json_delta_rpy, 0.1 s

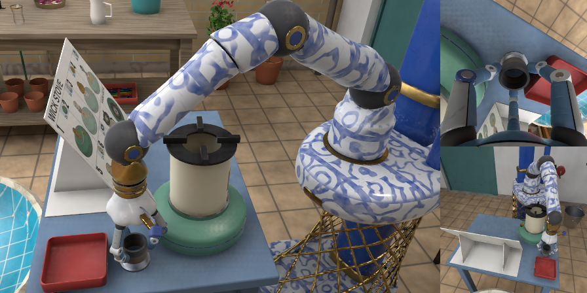R 633 -56 769, 0 0 -100, 89 -45 0, 49, tips 0 -32 147, 29 17 147, -28 16 147. Base. Camera 849 486 1424, -49 -65 -58, -83 56 7

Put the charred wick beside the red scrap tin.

{"arm": {"grip": 0.23, "thumb": {"thumb_x": 0.0, "thumb_y": -5.8, "thumb_z": -0.7}, "index": {"index_x": 5.9, "index_y": 3.0, "index_z": -0.8}, "middle": {"middle_x": -5.1, "middle_y": 3.3, "middle_z": -1.0}}}
